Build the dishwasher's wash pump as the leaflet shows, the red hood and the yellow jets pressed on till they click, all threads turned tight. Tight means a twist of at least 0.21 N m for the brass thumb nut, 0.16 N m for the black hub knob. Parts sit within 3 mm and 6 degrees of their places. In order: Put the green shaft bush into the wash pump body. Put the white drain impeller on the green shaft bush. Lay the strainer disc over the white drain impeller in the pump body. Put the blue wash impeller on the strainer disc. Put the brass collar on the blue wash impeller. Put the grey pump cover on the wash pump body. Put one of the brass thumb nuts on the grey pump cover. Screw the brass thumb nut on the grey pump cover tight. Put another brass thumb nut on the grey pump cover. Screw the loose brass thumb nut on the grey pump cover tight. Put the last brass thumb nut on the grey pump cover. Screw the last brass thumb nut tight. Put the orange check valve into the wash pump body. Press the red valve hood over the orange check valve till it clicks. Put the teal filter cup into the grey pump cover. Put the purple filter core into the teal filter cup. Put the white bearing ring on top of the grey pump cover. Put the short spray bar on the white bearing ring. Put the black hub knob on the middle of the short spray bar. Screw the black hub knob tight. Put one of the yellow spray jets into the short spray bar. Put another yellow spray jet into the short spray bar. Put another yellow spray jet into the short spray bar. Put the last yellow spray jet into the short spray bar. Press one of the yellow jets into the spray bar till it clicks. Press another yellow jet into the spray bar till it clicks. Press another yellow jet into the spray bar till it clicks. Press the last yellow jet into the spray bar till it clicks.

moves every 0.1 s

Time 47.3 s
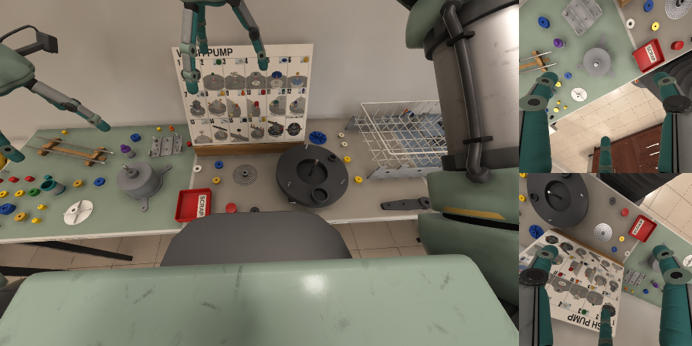C558 R485544342500600500400500496142t500418647i571541647m429541647e549504321 L404563321500600500600500503142t500582647i571459647m429459647e365528267

R502499498 L501498499
B500503503
B501512512
L500499498 B501523523
R494499499 B501534534
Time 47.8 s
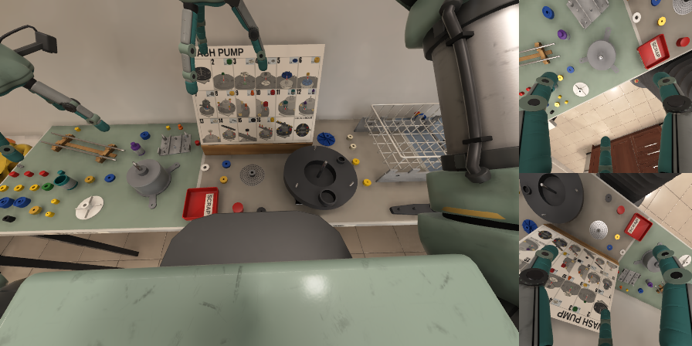C558 R484544342499600500400499496142t500418647i571541647m429541647e549504320 L403562321499600500600501503142t500582647i571459647m429459647e365528268

B502543542
B502550549
B501553553
B501554554
L504497497 B501551551
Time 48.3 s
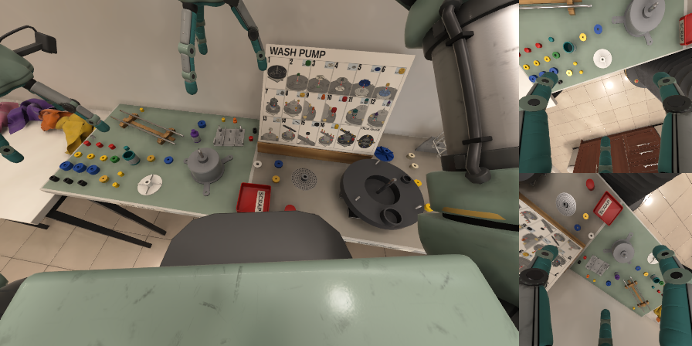C558 R485544342501600500400501496142t500418647i571541647m429541647e554504319 L404563320500600500600500504142t500582647i571459647m429459647e370528269

B501547547
B501540540
B502531532
B501520521
B501509510
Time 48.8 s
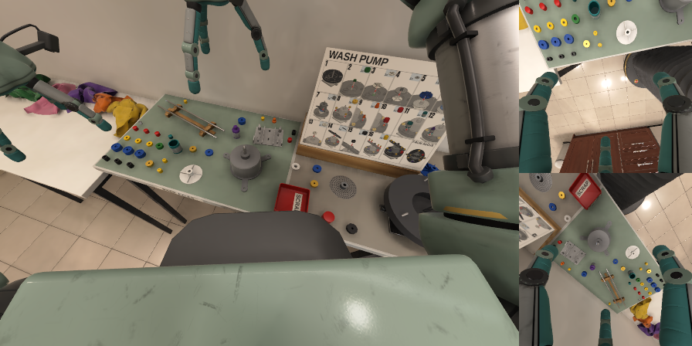C558 R486544342501600500400501496142t500418647i571541647m429541647e553504321 L405563321501600500600499503142t500582647i571459647m429459647e369528268

B502507507
B507514515
B512526528
B516538541
B518547550
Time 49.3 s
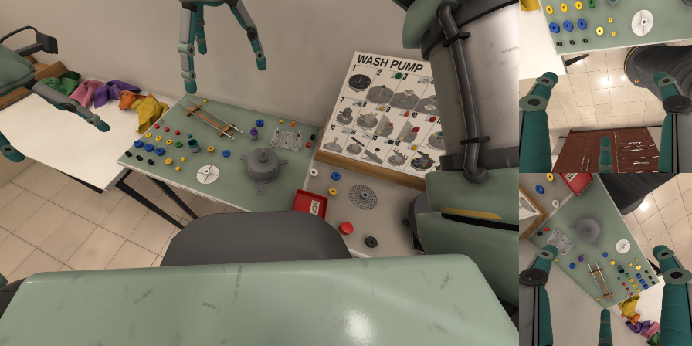C558 R483544343499600500400499496142t500418647i571541647m429541647e549504320 L402562321499600500600501503142t500582647i571459647m429459647e365528269

B521552555
B521553556
B521552555
R509497495 B519547551
B516540544
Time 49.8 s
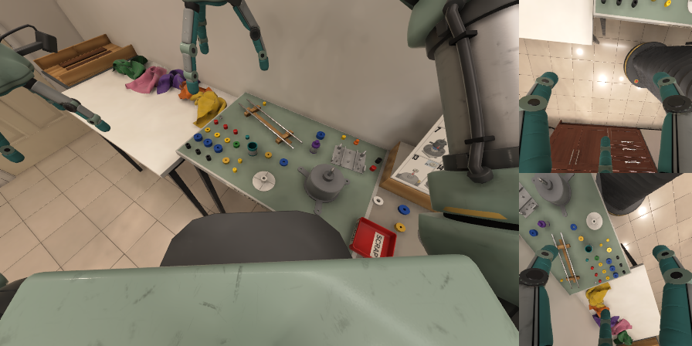C558 R485544342501600500400501496142t500418647i571541647m429541647e555504319 L404563320500600500600500503142t500582647i571459647m429459647e369528268

B512532535
B509521523
B504509510
hold
hold
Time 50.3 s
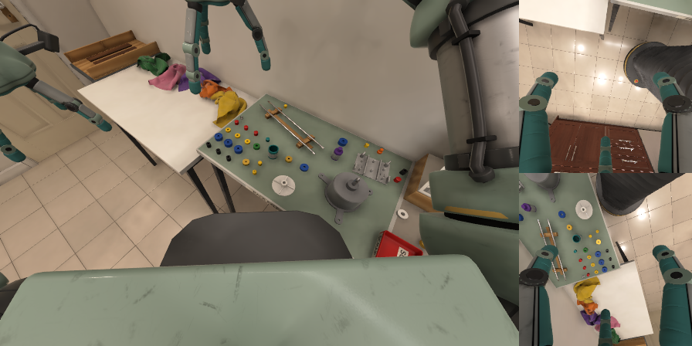C558 R486544342500600500400500497142t500418647i571541647m429541647e552504321 L405563320500600500600500503142t500582647i571459647m429459647e367528267

hold
hold
hold
hold
hold
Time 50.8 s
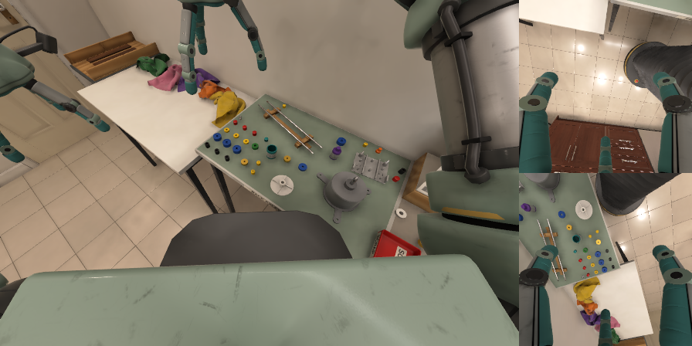C558 R484544342501600500400501496142t500418647i571541647m429541647e549504321 L403563321500600500600500504142t500582647i571459647m429459647e366528267

hold
hold
hold
hold
R502507504t500503500i497498500m503498500
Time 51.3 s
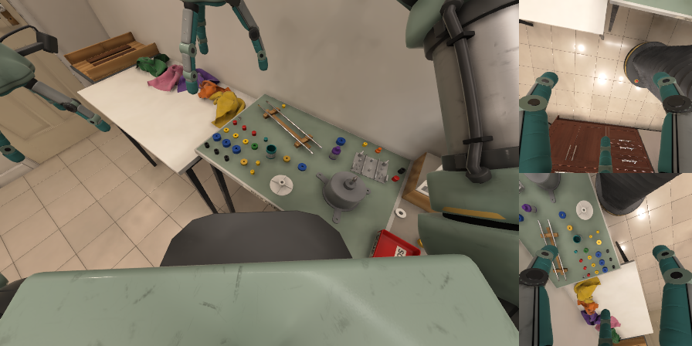C558 R485544342500600500400500496142t500418647i571541647m429541647e549504321 L403563321500600500600500503142t500582647i571459647m429459647e365528267

R505514510500501500500t500512500i490494500m510494500 L500499499
R510522516i490494500m510494500
R511524519500502500500t500510499i491495499m509495499
R512526520t500507500i491495500m509495500
R511526520500502500500t500505500i490494500m510495500
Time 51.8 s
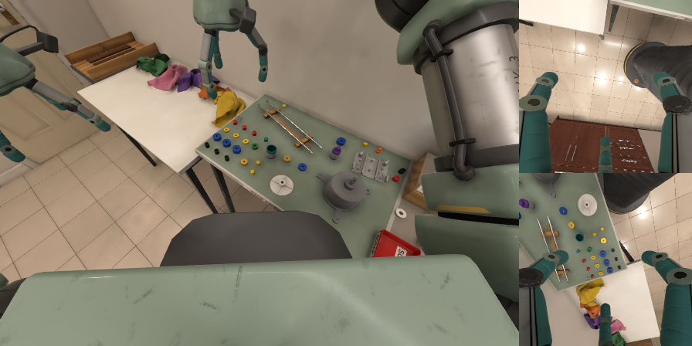C558 R488554351500600500400500498114t500434647i556532647m444532647e552510325 L404563321500600500600500503142t500582647i571459647m429459647e365528267

R510526519501502500500t500505500i490494500m510494500
R509526519501502500500t500506500i490494500m510494500
R510526519501502500500t500508500i490494500m510494500
R511526520500502500500t500508500i490494500m510494500
R511527519500502500500t500509500i490494500m510494500
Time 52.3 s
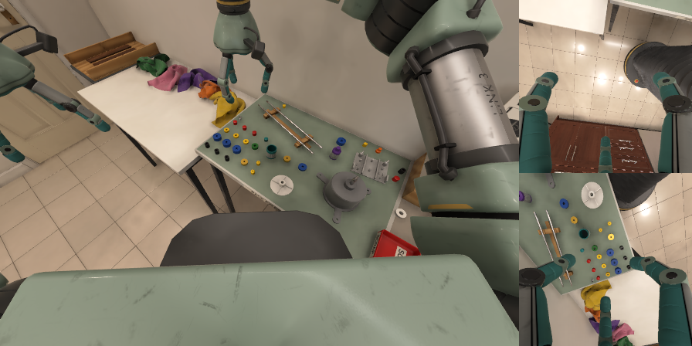C558 R493567360501600500400501502083t500445647i540523647m460523647e555519329 L404563321500600500600500503142t500582647i571459647m429459647e365528267

R510527519500503501500t500509500i490494500m510494500
R509528517t500509500i489494500m511494500
R508530515500503500500t500511500i489494500m511494500
R507531513t500512500i490494500m510494500
R507531511501503500500t500512500i495497500m505497500
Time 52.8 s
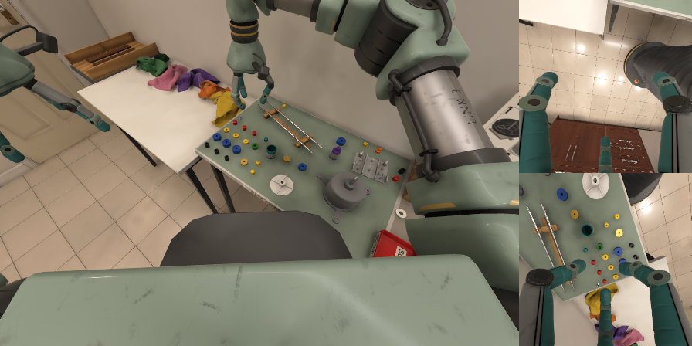C558 R496581368500600499400500506049t500461647i525514647m475515647e556528331 L404563321500600500600500503142t500582647i571459647m429459647e365528267

R506532510t500512500i496498500m504498500
R506532508501502500500t500504499i493496498m506496498
R505533507500502500500t500518493i476486487m524486487
R505533506500503500500t500504499i498499499m502499499
R504534505t500514496i488493494m512493494
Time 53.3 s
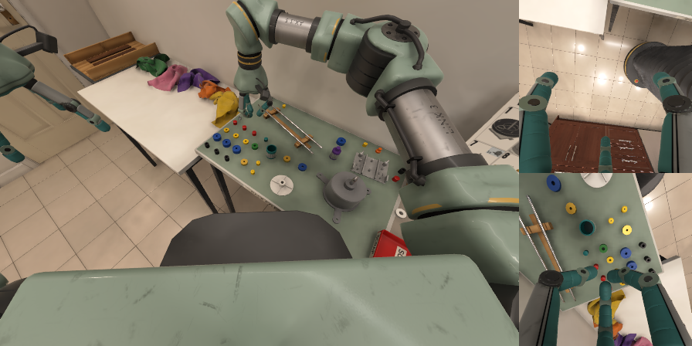C558 R498597372500600500400500510018t500477644i512507642m488507642e557539333 L404563321500600500600500503142t500582647i571459647m429459647e365528267

R504534504501502500500t500496504i513508506m487507506
R503534503501502500500
R503534502500502500500t500493503
R502534501500502501500
R502533500
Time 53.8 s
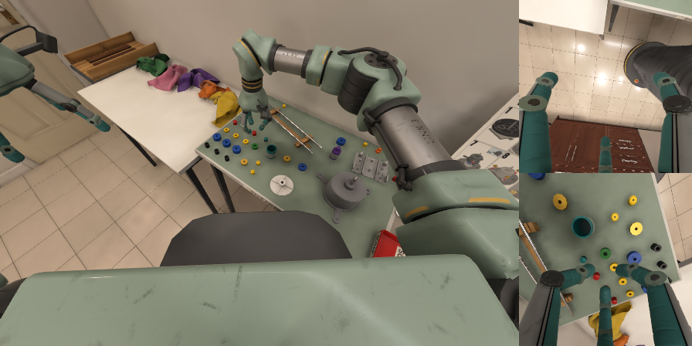C558 R499614374500600500401500513036t500474647i522513646m477513646e557550334 L404563321500600500600500503142t500582647i571459647m429459647e365528267

R502527500500501500500
R501520499500501500500
R501512499
R501507499
hold
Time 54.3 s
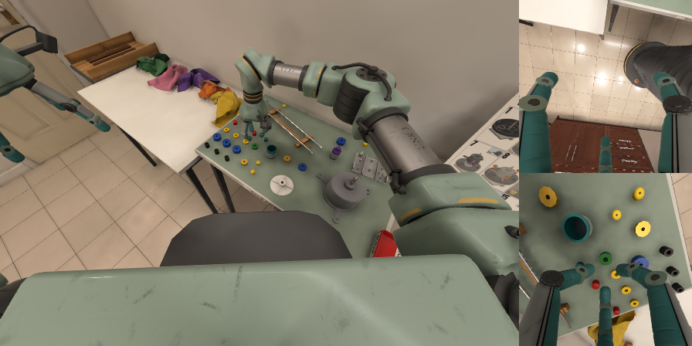C558 R499622374500600500401500514037t500473647i523513647m477513647e557556334 L404563321500600500600500503142t500582647i571459647m429459647e365528267

hold
R501499498
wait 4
R502498498
R503497498
hold
R502498498
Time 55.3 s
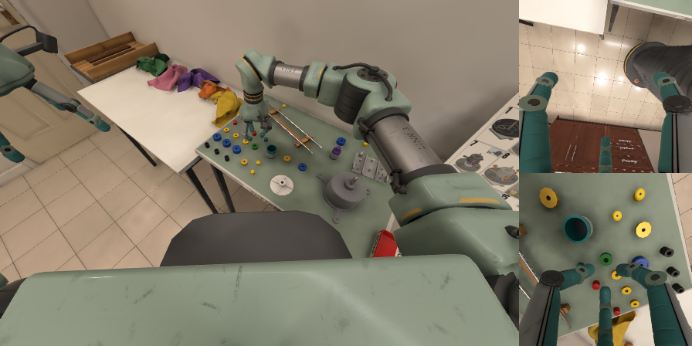C558 R499622374500600500401500514037t500473647i523513647m477513647e557556334 L404563321500600500600500503142t500582647i571459647m429459647e365528267

hold
hold
R501509498
R501519497
R501528496
R501529497
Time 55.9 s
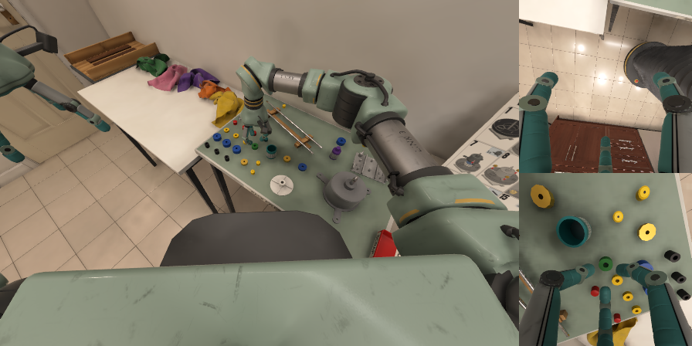C558 R499626374500600500401500514037t500473647i523513647m477513647e557560334 L404563321500600500600500503142t500582647i571459647m429459647e365528267

R501525498
R501519499
R501511499
R501506499
hold
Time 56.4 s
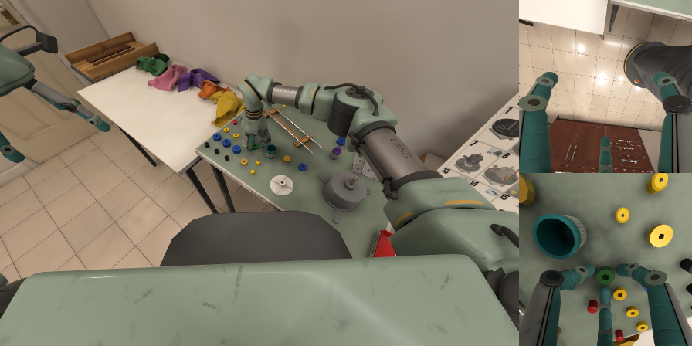C558 R499636373500600500401500514037t500473647i523513647m477513647e556565333 L404563321500600500600500503142t500582647i571459647m429459647e365528267

R501500498
hold
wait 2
R501499499t500505500i496497500m504498500
R501500499
Rt500505500i496497500m505498500
